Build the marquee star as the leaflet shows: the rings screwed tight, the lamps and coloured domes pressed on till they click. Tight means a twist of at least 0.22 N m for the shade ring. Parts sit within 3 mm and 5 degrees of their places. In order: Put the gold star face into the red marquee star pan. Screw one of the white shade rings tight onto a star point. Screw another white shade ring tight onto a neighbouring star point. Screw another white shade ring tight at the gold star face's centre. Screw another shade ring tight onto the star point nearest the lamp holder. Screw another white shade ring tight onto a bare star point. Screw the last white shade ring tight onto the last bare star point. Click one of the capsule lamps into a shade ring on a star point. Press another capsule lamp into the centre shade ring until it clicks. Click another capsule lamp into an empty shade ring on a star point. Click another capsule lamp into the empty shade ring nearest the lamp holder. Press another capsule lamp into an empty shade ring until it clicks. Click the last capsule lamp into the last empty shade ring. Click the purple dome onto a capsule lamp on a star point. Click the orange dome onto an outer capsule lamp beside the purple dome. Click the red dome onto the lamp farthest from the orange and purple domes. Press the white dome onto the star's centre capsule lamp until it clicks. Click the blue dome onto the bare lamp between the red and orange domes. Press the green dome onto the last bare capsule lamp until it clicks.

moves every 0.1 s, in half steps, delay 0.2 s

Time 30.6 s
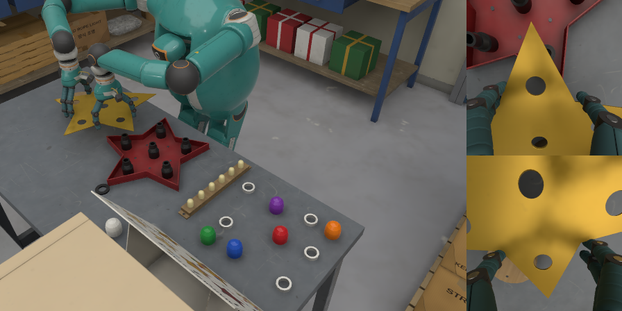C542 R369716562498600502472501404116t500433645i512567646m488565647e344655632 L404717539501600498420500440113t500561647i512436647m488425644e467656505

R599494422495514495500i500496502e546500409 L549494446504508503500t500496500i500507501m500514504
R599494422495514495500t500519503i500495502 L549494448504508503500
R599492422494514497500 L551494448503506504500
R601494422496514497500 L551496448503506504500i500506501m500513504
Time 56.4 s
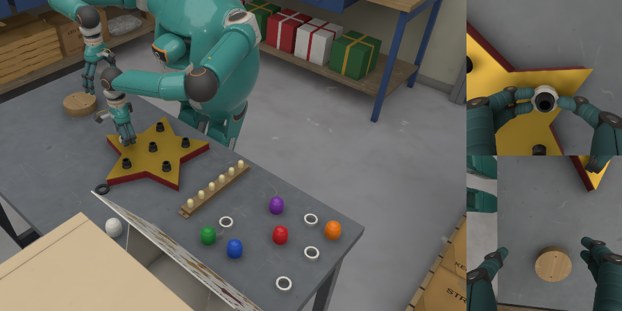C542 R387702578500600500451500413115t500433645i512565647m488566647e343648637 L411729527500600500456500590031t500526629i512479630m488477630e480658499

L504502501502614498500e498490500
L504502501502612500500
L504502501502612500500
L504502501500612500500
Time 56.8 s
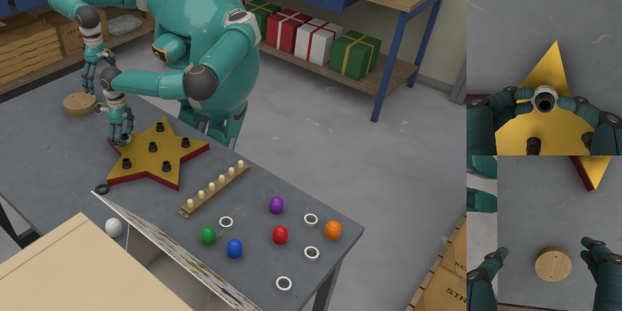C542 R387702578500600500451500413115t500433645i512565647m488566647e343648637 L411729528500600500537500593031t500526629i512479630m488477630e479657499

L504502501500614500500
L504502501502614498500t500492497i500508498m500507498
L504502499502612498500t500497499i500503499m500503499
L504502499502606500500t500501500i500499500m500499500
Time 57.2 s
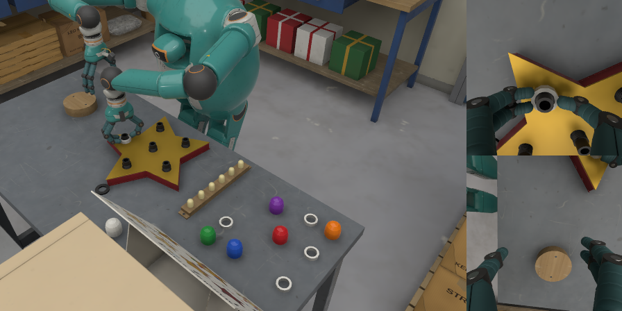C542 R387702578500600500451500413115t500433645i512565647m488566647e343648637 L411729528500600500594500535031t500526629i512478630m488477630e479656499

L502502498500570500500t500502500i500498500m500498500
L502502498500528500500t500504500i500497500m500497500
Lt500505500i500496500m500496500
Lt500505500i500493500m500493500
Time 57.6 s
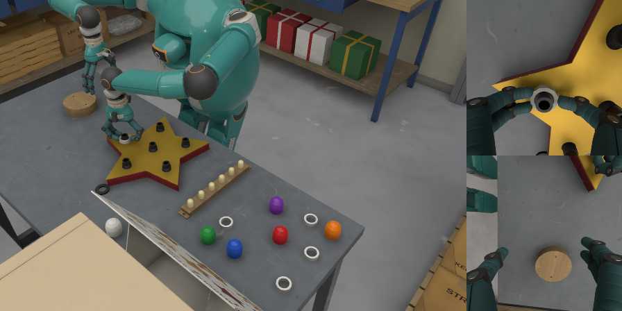C542 R387702578500600500451500413115t500433645i512565647m488566647e343648637 L412729528500600500597500474034t500528629i512476631m488476630e480656499

Lt500502500i500493499
L500498500500496500500i500496500m500497500
L500498500498458500500
L498500500498414500500e498496502
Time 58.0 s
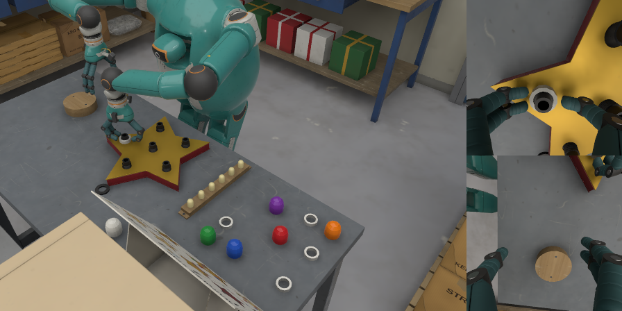C542 R387702578500600500451500413115t500433645i512565647m488566647e343649637 L412729528500600500596500474045t500532629i512470631m488469631e480656499

L498500500500392500500
L500500500500388500500
L502502500498388500500
L500500500498388500500
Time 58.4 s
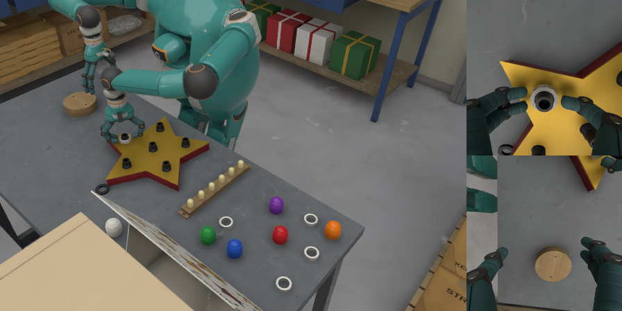C542 R387702578500600500451500413115t500433645i512565647m488566647e343648637 L412729528500600500594500535045t500532629i512469631m488469631e479656499

L500500500498388500500
L500500500498388500500
L500500500498386500500
L500500500500386500500e500498500
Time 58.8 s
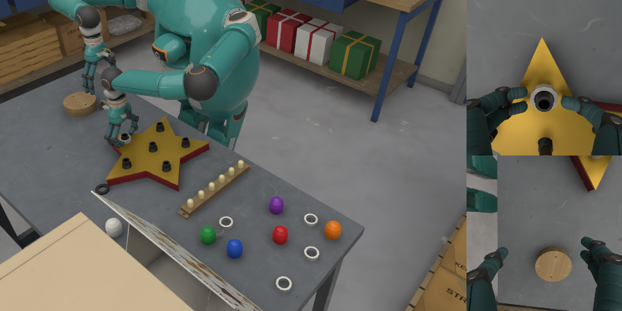C542 R387702578500600500451500413115t500433645i512565647m488566647e343648637 L412729528500600500538500593045t500532629i512469631m488469631e480657499

L500500500500388500500
L500500500498388500500
L500500500498388500500
L500500500498388500500
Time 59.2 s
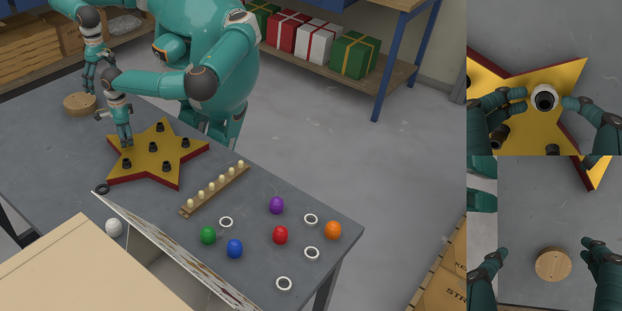C542 R387702578500600500451500413115t500433645i512565647m488566647e343648637 L412729528500600500457500590045t500532629i512469631m488469631e480657499

L500500500498388500500
L500502500498388500500
L500500500498386500500
L500500500498386500500t500494500i500504500m500503500
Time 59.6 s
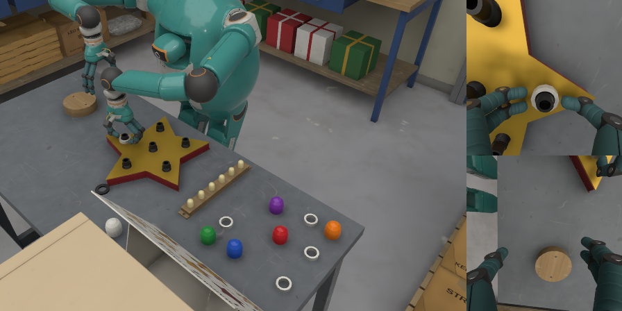C542 R387702578500600500451500413115t500433645i512565647m488566647e343648637 L412729528500600500404500529045t500532629i512469631m488469631e480658499

L500500500498388500500t500493500i500505500m500505500
L500500500498388500500i500505500m500505500
L500500500498388500500t500501500i500505500m500505500
L502502500498388500500i500505500m500505500e502500500
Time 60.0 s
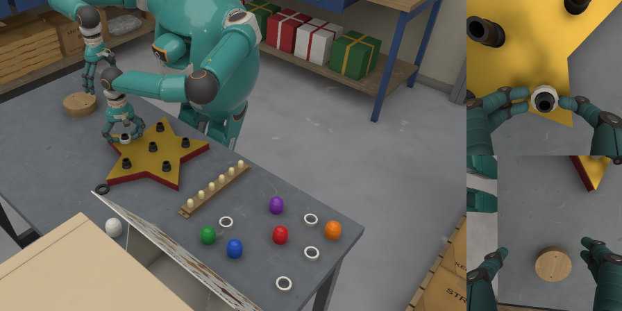C542 R387702578500600500451500413115t500433645i512565647m488566647e343648637 L412729528500600500415500448038t500527630i512472631m488472631e480660499

L502502500500386500500i500505500m500505500
L500500500500396500500i500505500m500505500
L500500500500470500500t500498499i500501499m500501499
L498500498500558500500t500494498i500503498m500503498
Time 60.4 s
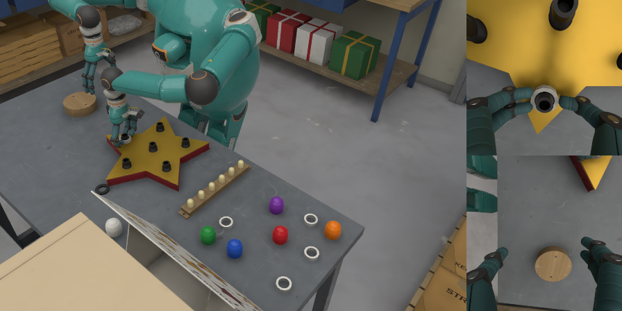C542 R387702578500600500451500413115t500433645i512565647m488566647e343648637 L412729528500600500481501402035t500529630i512478631m488477631e480661499

L500500498500604500500t500490496i500506497m500506497
L500500500502612500500t500490497i500508497m500507497
L500500500502612500500t500490497i500509497m500509497
L500500500502612500500i500510496
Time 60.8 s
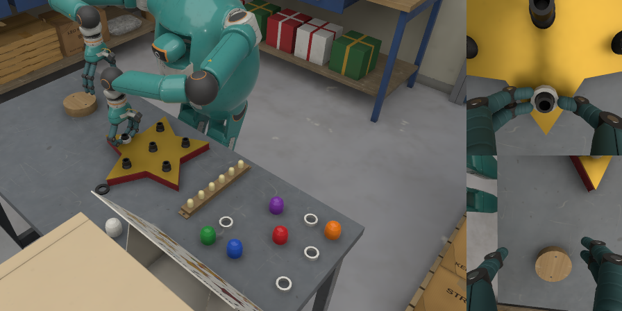C542 R387702578500600500451500413115t500433645i512565647m488566647e343648637 L412729528500600500444500417032t500526629i512478630m488477630e480661499

L502500500502614500500
L502500500502614500500
L500500500502612500500e498488500
L500502500502612500500
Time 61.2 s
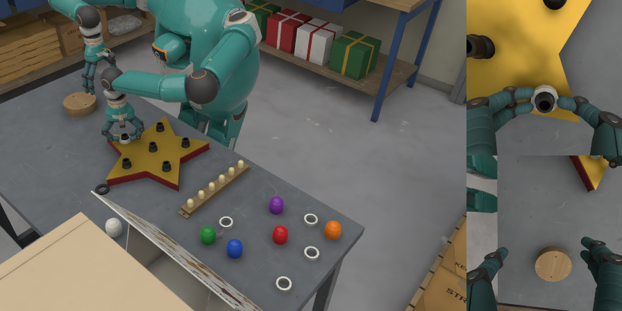C542 R387702578500600500451500413115t500433645i512565647m488566647e343648637 L412729528500600500401500486031t500526629i512478631m488478631e480660499

L500500500500614500500
L502500500500614500500
L502502500502612500500
L502500500502612498500
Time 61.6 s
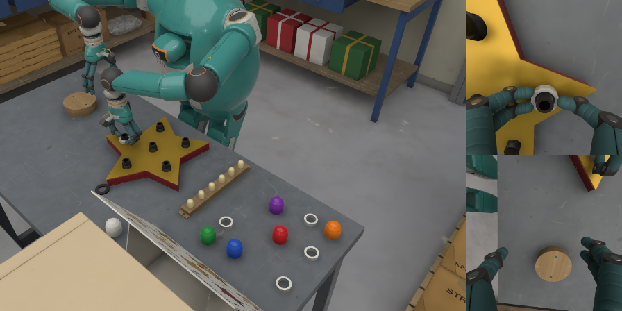C542 R387702578500600500451500413115t500433645i512565647m488566647e343648637 L412729528500600500423500564031t500526629i512478631m488478631e480658499

L502500500500612498500
L502502502500614500500
L502502500502614500500
L502500500502612500500
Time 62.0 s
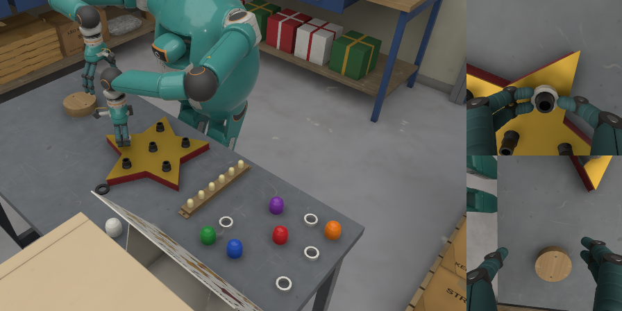C542 R387702578500600500451500413115t500433645i512565647m488566647e343648637 L411729528500600500496500600031t500526629i512478631m488478631e480658499

L502500500502612500500
L502502500502612500500e498490500
L502502500500612500500
L504500501500614500500t500492497i500508497m500507497
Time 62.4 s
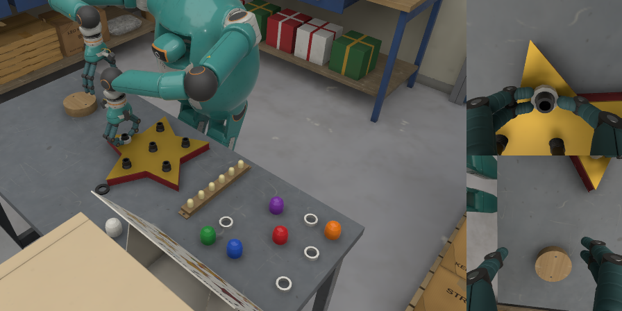C542 R387702578500600500451500413115t500433645i512565647m488566647e343648637 L411729528500600500571500570031t500526629i512478631m488478631e480657499

L504500501502614498500t500497499i500503499m500503499
L502502500502608498500t500501500i500499500m500499500
L502502498500570500500t500503500i500498500m500498500
L502502498500528500500t500504500i500497500m500497500
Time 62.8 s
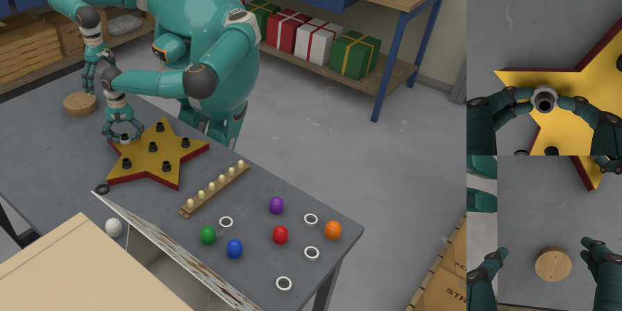C542 R387702578500600500451500413115t500433645i512565647m488566647e343648637 L411729528500600500600500494032t500526629i512477631m488477631e479656499

Lt500505501i500496500m500496500
Lt500504500i500493499m500493499
Lt500502500
L500498500500494500500i500496500m500496500
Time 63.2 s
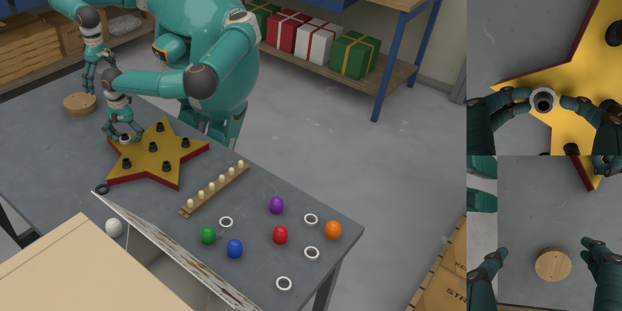C542 R387702578500600500451500413115t500433645i512565647m488566647e343648637 L412730528500600500596500473040t500531630i512474631m488474631e479656499

L500498500498458500500i500499500m500499500
L498500500498416500500
L498500502498394500500
L500500500498388500500
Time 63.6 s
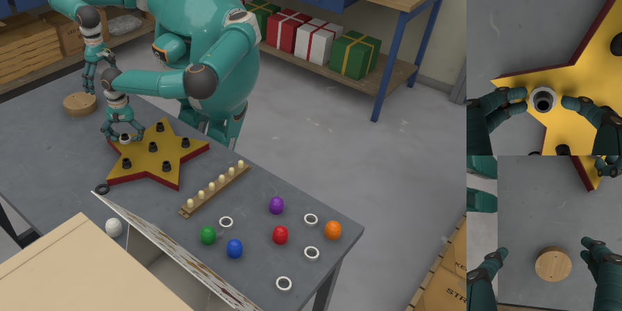C542 R387702578500600500451500413115t500433645i512565647m488566647e343648637 L412729528500600500600499494046t500532630i512469631m488469631e479656499

L500500500498388502500
L500500500498388502500
L500500500500388500500e500498500
L500500500500388500500
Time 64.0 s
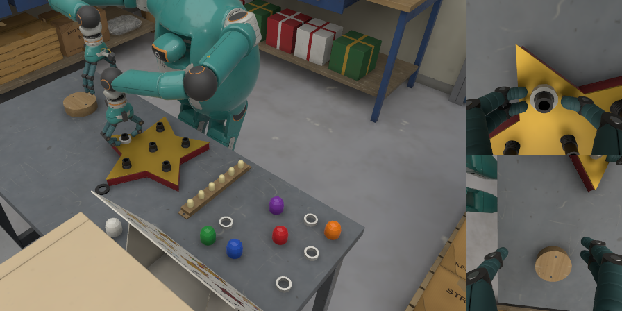C542 R387702578500600500451500413115t500433645i512565647m488566647e343648637 L412730528500600500573500569046t500532630i512469631m488469630e479657499

L500500500498388500500
L500500500498388500500
L500500500498388500500
L500500500498388500500
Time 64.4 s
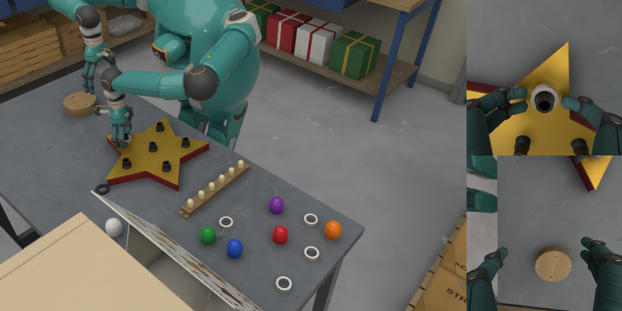C542 R387702578500600500451500413115t500433645i512565647m488566647e343648637 L412730528500600500498500600046t500532630i512469631m488469630e480657499

L502500500498388500500
L502500500498388500500
L500500500498388500500
L500500500498388500500
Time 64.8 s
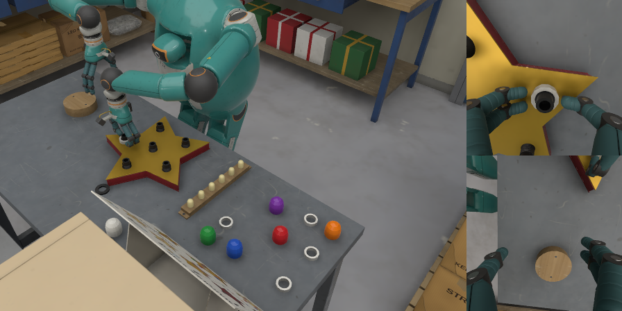C542 R387702578500600500451500413115t500433645i512565647m488566647e343648637 L412729528500600500425500566046t500532630i512469631m488469630e480658499

L500500500498388500500e500500500
L500500500498388502500
L500500500498388502500
L500502500500388500500
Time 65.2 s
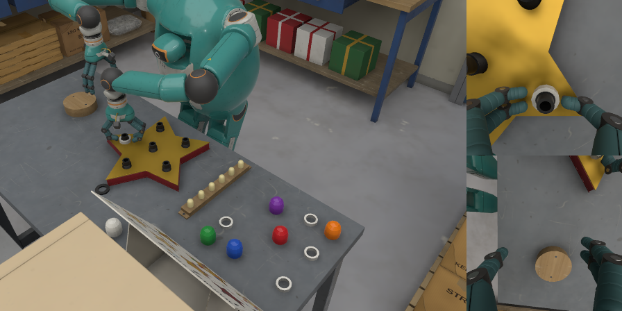C542 R387702578500600500451500413115t500433645i512565647m488566647e343648637 L412729528501600500401501489046t500532630i512469631m488469630e480659499

L500500502500388500500
L500500502498388500500
L500500500498388500500
L500500500500388500500
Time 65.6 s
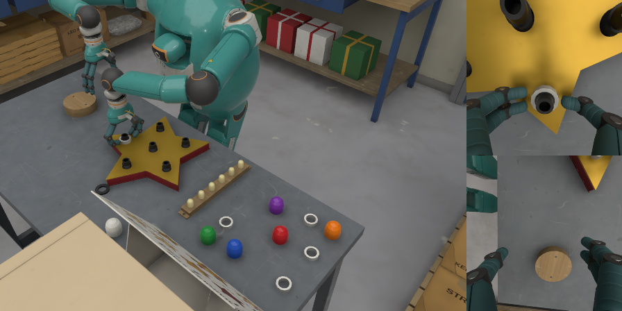C542 R387702578500600500451500413115t500433645i512565647m488566647e343648637 L412729528500600500441500419046t500532630i512469631m488469630e481661499

L498500500500388500500e498500500
L500500500498388500500t500495500i500503500m500503500
L500500500498388500500t500493500i500505500m500505500
L500500500498392500500i500505500
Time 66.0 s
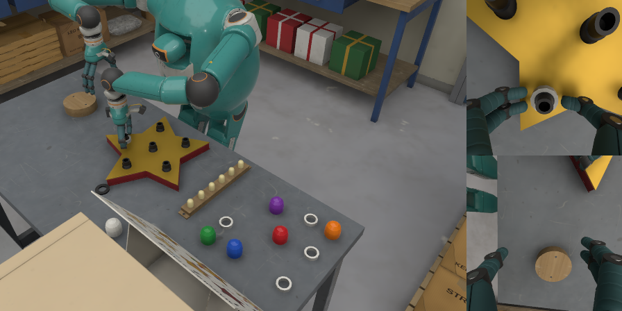C542 R387702578500600500451500413115t500433645i512565647m488566647e343648637 L412730528500600500520500402046t500532630i512469631m488469630e481662499

L500500500500428500500t500496500i500505500m500505500
L500500500t500502500i500505500m500505500
L500500500500496500500t500503500i500505500m500505500
Li500502500m500500501
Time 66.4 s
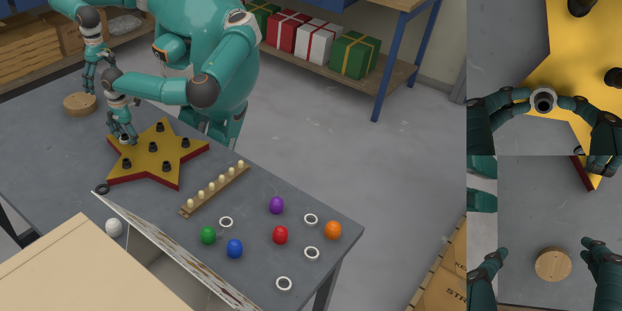C542 R387702578500600500451500413115t500433645i512565647m488566647e343648637 L412729528500600500574500432034t500526630i512475631m488475630e481663499

L500500500500506500500t500494497i500504498m500504498
L502502498500542500500t500486494i500509495m500509495
L502502498502584500500t500481491i500514493m500515493
L502500500502606500500
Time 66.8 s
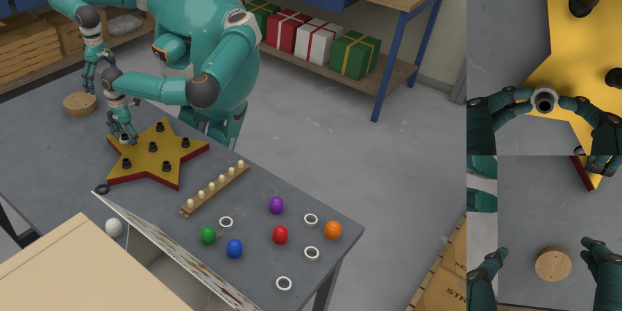C542 R387702578500600500451500413115t500433645i512565647m488566647e343648637 L411729528500600500570500429032t500527629i512477630m488477630e480663499

L500500500500612500500t500483492i500516493m500516493
L500500500500614500500
L502500500502614500500t500483492
L502500500502612500500
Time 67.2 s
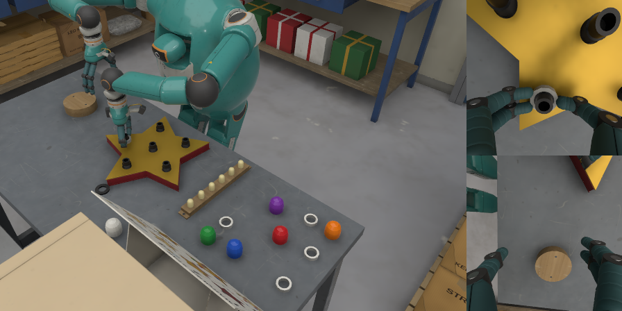C542 R387702578500600500451500413115t500433645i512565647m488566647e343648637 L412730528500600500500500400031t500525629i512477630m488477630e480662499

L502502500502612500500e498488500
L502502500502614498500
L502502500502614498500
L502502500502612500500
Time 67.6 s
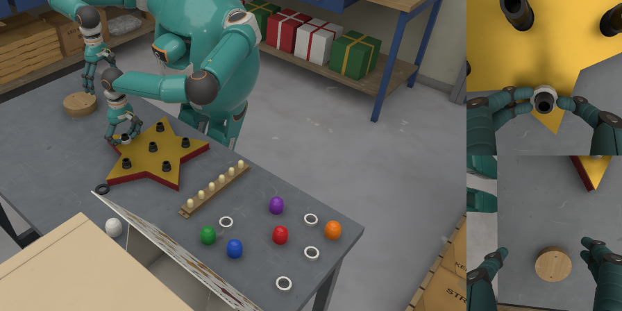C542 R387702578500600500451500413115t500433645i512565647m488566647e343648637 L412730528500600500426500433031t500525629i512477631m488477631e480660499

L502502500502612500500
L502502500502614498500
L502502500502614498500
L502502500502612500500
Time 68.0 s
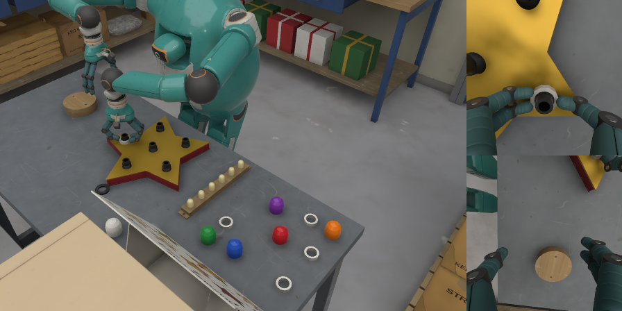C542 R387702578500600500451500413115t500433645i512565647m488566647e343648637 L411730528500600500400500509031t500525629i512477631m488477631e480659499

L502502500500612500500
L502502500500612500500
L502502500500612498500e498490502
L502502500500614498500
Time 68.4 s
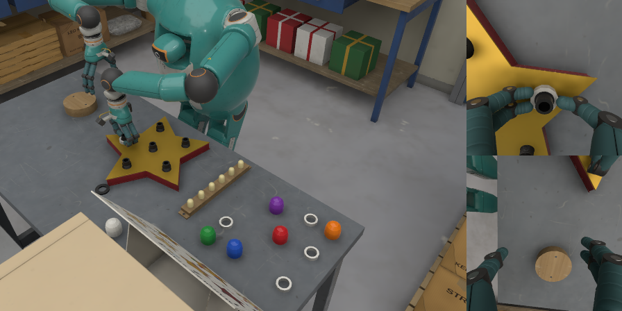C542 R387702578500600500451500413115t500433645i512565647m488566647e343648637 L411730528500600500440500580031t500525629i512477631m488477631e480659499

L502502500502612498500
L502502500502598500500
L502502500500580500500
L502502498500558500500
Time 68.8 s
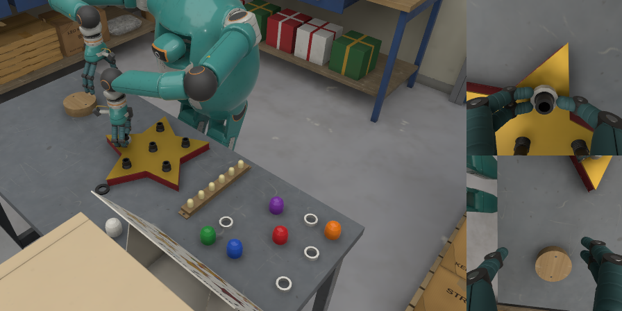C542 R387702578500600500451500413115t500433645i512565647m488566647e343648637 L411730528500600500517499598031t500525629i512477631m488477631e479657499

L502502498500540498500
L502502498500532500500
L502500498500530500500
L502500498500530500500
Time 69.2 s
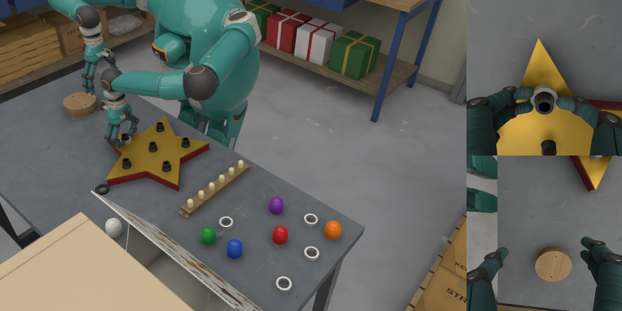C542 R387702578500600500451500413115t500433645i512565647m488566647e343648637 L411730528500600500555500584031t500525629i512477631m488477631e479657499

L502500498500530500500
L502500498500522500500
L500500500500488500500
hold
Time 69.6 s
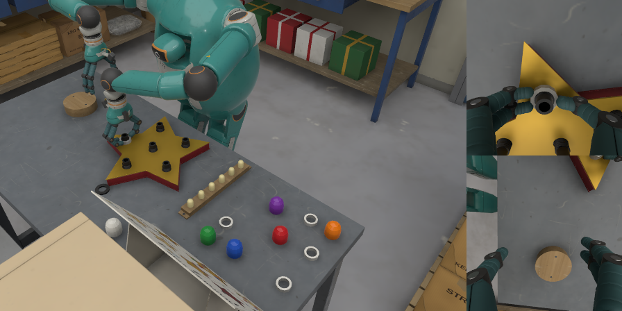C542 R387702578500600500451500413115t500433645i512565647m488566647e343648637 L411730528500600500571500570031t500525629i512477631m488477631e480657499

hold
hold
hold
L502502500500514500500
L502502500500530500500
